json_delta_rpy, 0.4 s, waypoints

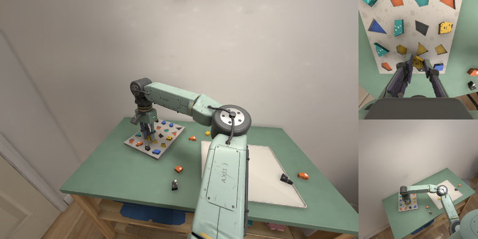R 734 216 70, -1 -1 -100, -38 -93 1, 27. Base. Camera 245 10 492, 84 10 -54, 11 -99 0

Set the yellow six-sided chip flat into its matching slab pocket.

{"arm": {"position": {"x": 35.6, "y": 34.1, "z": -20.6}, "rotation": {"roll": 0.0, "pitch": -0.8, "yaw": -1.4}, "grip": 0.18}, "base": {"forward": 0.1, "left": -0.1, "turn_left": 0.0}}
